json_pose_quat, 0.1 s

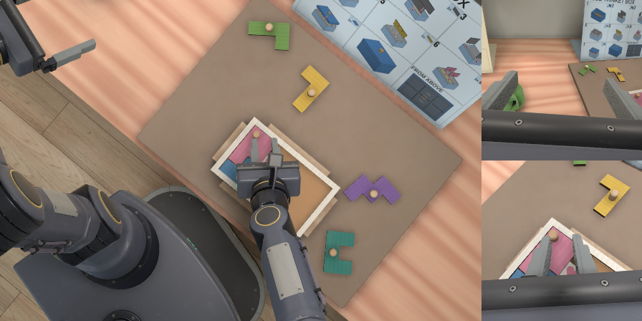R 406 132 99, 37 58 -73, 84 -55 -1, 27. L 257 483 286, 92 -9 -39, -5 -99 10, 110. Camera 304 83 1384, 4 4 -100, 81 -58 1
{"right": {"position": [0.406, 0.132, 0.099], "rotation": [0.179, -0.818, -0.439, -0.324], "gripper": 0.027}, "left": {"position": [0.257, 0.483, 0.286], "rotation": [0.055, 0.835, 0.005, 0.548], "gripper": 0.110}}

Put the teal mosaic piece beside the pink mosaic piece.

{"right": {"position": [0.404, 0.105, 0.099], "rotation": [0.130, -0.873, -0.337, -0.329]}, "left": {"position": [0.256, 0.484, 0.286], "rotation": [0.055, 0.834, 0.005, 0.549]}}
